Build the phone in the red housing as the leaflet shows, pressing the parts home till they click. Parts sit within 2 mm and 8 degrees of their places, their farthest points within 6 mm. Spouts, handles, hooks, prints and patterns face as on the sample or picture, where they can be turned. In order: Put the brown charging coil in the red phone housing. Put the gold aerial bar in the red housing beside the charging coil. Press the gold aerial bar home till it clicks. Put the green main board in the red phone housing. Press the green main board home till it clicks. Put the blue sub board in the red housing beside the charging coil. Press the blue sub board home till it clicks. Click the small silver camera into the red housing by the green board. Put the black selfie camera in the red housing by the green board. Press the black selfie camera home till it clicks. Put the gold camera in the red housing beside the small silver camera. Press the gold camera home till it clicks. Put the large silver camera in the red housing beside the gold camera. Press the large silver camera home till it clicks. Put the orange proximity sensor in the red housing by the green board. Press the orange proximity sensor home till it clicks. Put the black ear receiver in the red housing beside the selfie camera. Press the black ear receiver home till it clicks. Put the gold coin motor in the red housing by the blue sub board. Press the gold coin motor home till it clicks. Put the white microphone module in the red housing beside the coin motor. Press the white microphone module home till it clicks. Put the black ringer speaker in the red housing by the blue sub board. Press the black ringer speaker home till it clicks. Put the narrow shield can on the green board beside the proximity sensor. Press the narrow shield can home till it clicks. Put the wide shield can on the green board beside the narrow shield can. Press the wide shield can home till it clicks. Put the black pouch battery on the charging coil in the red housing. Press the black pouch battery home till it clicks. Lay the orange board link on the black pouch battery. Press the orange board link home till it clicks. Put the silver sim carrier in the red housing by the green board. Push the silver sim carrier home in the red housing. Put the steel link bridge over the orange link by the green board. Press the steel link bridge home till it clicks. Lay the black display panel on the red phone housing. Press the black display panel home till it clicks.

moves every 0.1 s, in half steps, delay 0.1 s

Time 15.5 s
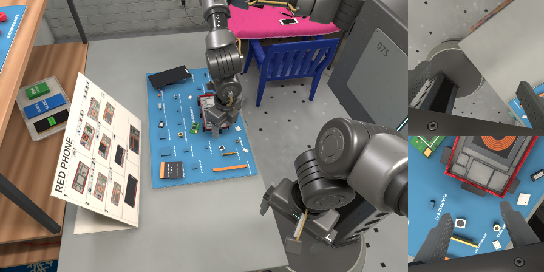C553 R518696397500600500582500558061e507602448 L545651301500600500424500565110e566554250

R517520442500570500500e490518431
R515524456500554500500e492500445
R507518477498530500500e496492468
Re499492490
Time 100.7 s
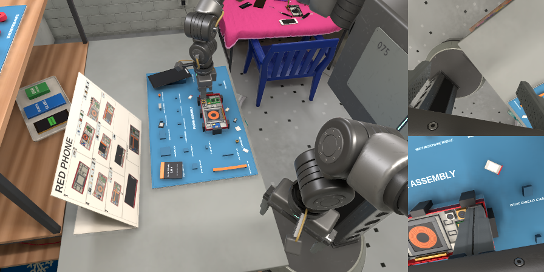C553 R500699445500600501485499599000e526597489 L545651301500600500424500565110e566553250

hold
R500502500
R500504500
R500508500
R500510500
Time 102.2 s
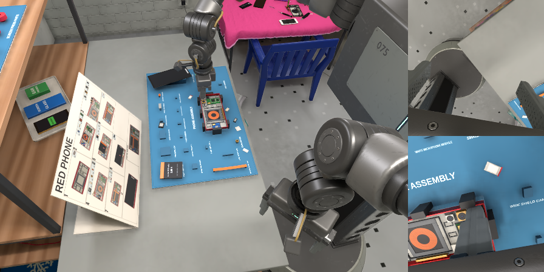C553 R498698445500600500491500600000e525597489 L545651301500600500424500565110e566553250

R429488512500574500500
R411492516500590500500e476498470
R404496519502602500500
R401498517502606500500
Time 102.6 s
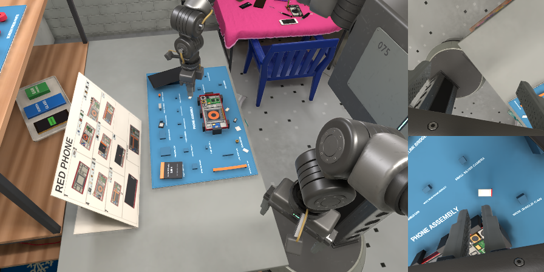C553 R487696447500600500533500594016e523597486 L545650301500600500424500565110e566553250

R403504517502606500500
R407508517500600502500
R417514518500588502500
R433522514500570502500
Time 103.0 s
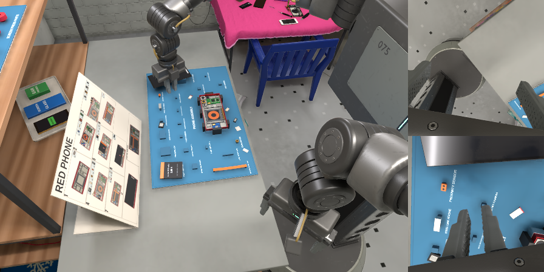C553 R468696450501600500586499551016e516600475 L545651301500600500424500565110e566553250

R453526509502550502500
R474520505502528502500
hold
hold
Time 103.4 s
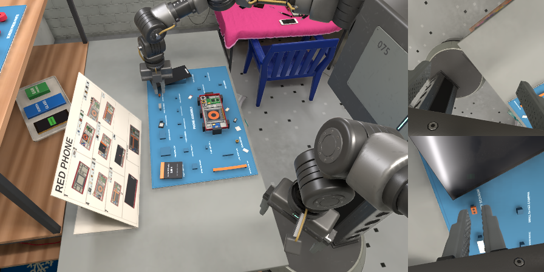C553 R457701452500600500599500515016e512607465 L545651301500600500424500565110e566553250

hold
R500506500500500500500
R498512500
R500518500
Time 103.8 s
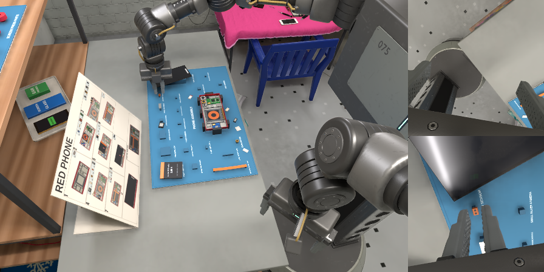C553 R458701452500600500599500515016e512607465 L545650301500600500424500565110e566553250

R500516500
hold
hold
R500500500
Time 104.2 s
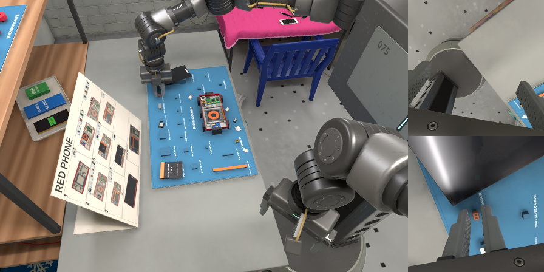C553 R457704452500600500599500515016e512609464 L545651301500600500424500565110e566553250

R500500500500500500484
hold
hold
hold
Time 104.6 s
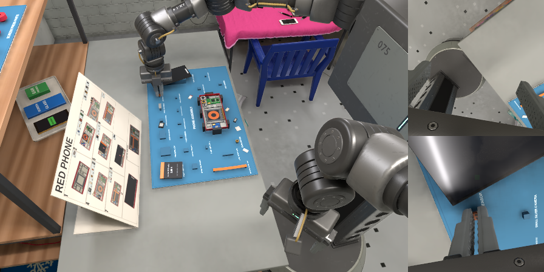C553 R457704452500600500599500515006e512609464 L545651301500600500424500565110e566553250

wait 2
R500492500
R500484500
R500472500
R502468500500498500500
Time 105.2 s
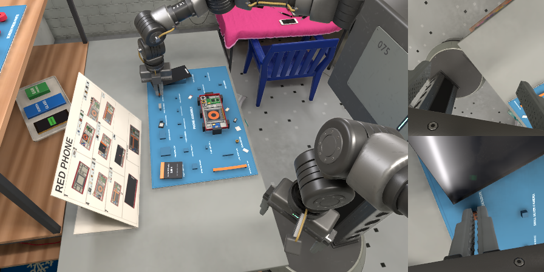C553 R457702453500600500599500515006e512608465 L545651301500600500424500565110e566553250

R514472498500488500500
R532482496500476500500
R554488494500458500500e524472554
R574488492500442498500
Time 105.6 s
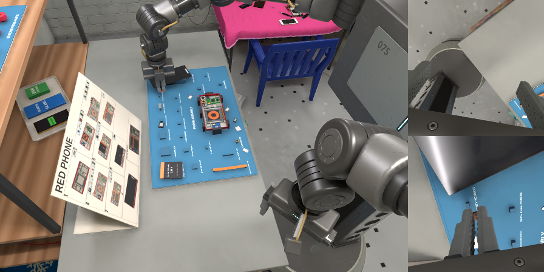C553 R463697452500600501596500529006e515603472 L545651301500600500424500565110e566553250

R592490491500426498500
R602492490498418498500
R610496489498410500500
R613498489500408498500
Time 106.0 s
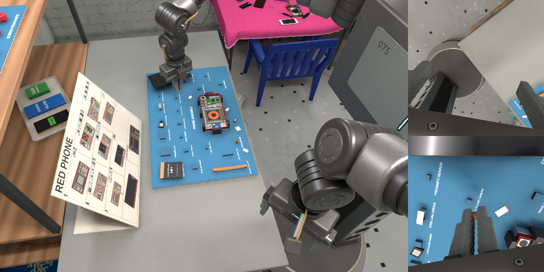C553 R479696450500600500573500568006e520599482 L545651301500600500424500565110e565553250

R613502489500408498500e538488548
R610506489500412498500e533492539
R597508489500420498500
R585508490500430498500
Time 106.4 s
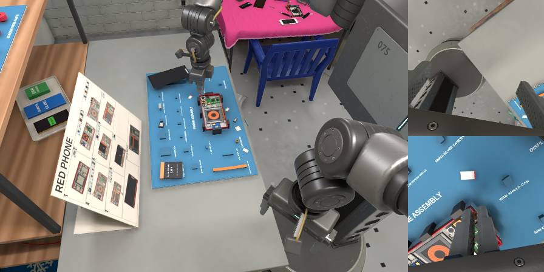C553 R502697448500600500514500599006e529597493 L545650301500600500424500565110e566553250

R566506492500446498500
R550506496498460500500
R528502497498478500500
hold
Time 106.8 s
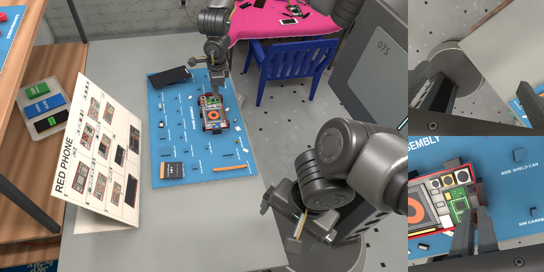C553 R513698447500600500485500599006e532598496 L545651301500600500424500565110e566553250

hold
R498500500
hold
hold
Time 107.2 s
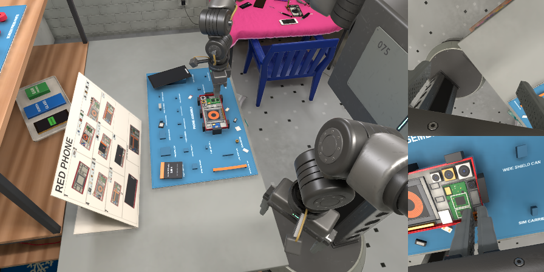C553 R513698447500600500485500599006e532598496 L545651301500600500424500565110e566553250

R502504502
R503508506502500500500
R503510506
R502508502
hold
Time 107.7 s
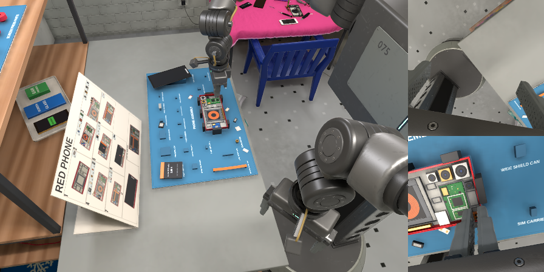C553 R513699448500600501485500599006e532599496 L545651301500600500424500565110e566553250

hold
R500500500
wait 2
R500500500500500500510
R500500500500500500504
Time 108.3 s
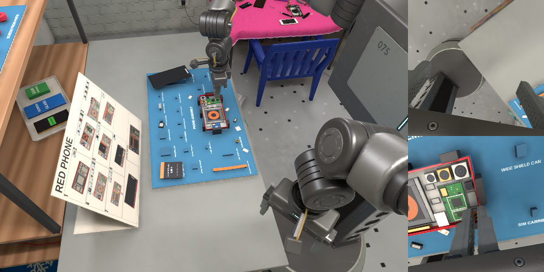C553 R513700448500600500485500599007e532599496 L545651301500600500424500565110e566553250

hold
hold
hold
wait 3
R499498494500500500490
